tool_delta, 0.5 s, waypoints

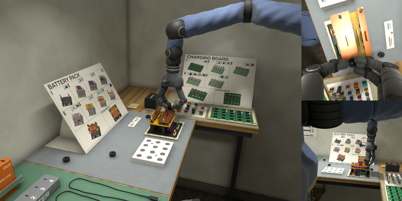R 101 433 1050, -2 100 -2, -81 0 58, 12, tips 0 -19 159, 15 16 160, -15 16 160. Base. Camera 1320, 0 35 94, 100 -1 0

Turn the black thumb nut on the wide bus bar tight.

R498501498501500408508t500496500i500504500m500504500 B500500500
